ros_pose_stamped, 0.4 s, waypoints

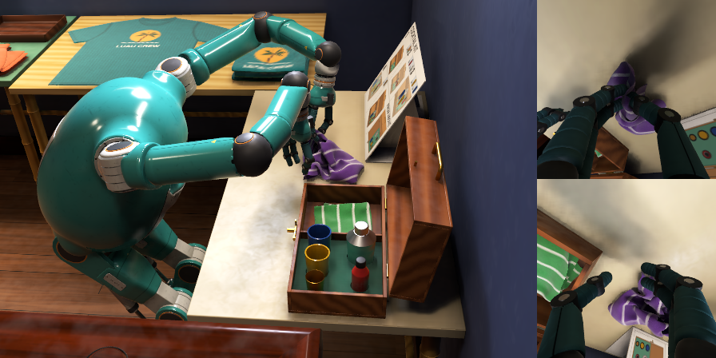R 480 7 890, 1 -1 -100, -62 79 -1, 39, tips 0 -29 145, 12 28 147, -12 28 147. L 516 170 885, -13 -25 -96, 72 64 -27, 0, tips 0 7 147, 12 -7 147, -12 -7 148. Base. Camera 640 -1384 1825, -14 81 -57, 99 13 -6
right_pose: {position: {x: 0.4804, y: 0.0072, z: 0.8896}, orientation: {x: -0.327, y: 0.945, z: -0.004, w: 0.003}}
right_gripper: {position: 0.0395}
right_thumb: {thumb_x: 0.0000, thumb_y: -0.0287, thumb_z: 0.1454}
right_index: {index_x: 0.0115, index_y: 0.0278, index_z: 0.1465}
right_middle: {middle_x: -0.0115, middle_y: 0.0278, middle_z: 0.1469}
left_pose: {position: {x: 0.5157, y: 0.1698, z: 0.8848}, orientation: {x: -0.401, y: -0.905, z: 0.143, w: 0.010}}
left_gripper: {position: 0.0000}
left_thumb: {thumb_x: 0.0000, thumb_y: 0.0073, thumb_z: 0.1466}
left_index: {index_x: 0.0115, index_y: -0.0066, index_z: 0.1474}
left_middle: {middle_x: -0.0115, middle_y: -0.0074, middle_z: 0.1478}
base: {forward: 0.0000, left: 0.0000, turn_left: 0.000}

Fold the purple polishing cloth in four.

right_pose: {position: {x: 0.4803, y: 0.0071, z: 0.8897}, orientation: {x: -0.327, y: 0.945, z: -0.005, w: 0.003}}
right_gripper: {position: 0.0396}
right_thumb: {thumb_x: 0.0000, thumb_y: -0.0288, thumb_z: 0.1454}
right_index: {index_x: 0.0115, index_y: 0.0279, index_z: 0.1465}
right_middle: {middle_x: -0.0115, middle_y: 0.0279, middle_z: 0.1469}
left_pose: {position: {x: 0.4927, y: 0.1979, z: 0.9081}, orientation: {x: -0.513, y: -0.853, z: 0.099, w: -0.019}}
left_thumb: {thumb_x: 0.0000, thumb_y: -0.0216, thumb_z: 0.1289}
left_index: {index_x: 0.0115, index_y: 0.0150, index_z: 0.1359}
left_middle: {middle_x: -0.0115, middle_y: 0.0151, middle_z: 0.1353}
